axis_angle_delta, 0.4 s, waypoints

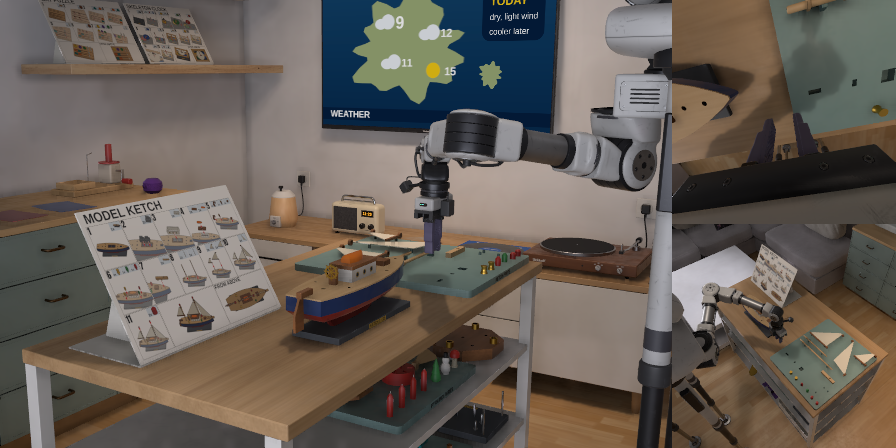R 651 10 115, 0 1 -100, 2 -100 -1, 26. Base. Camera -153 1639 521, 54 -82 -19, -84 -55 0

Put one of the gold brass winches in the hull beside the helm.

position: -4.3 -16.0 -3.5; rotation: -0.98 0.19 0.06 0.7
base: 0.0 0.0 0.0
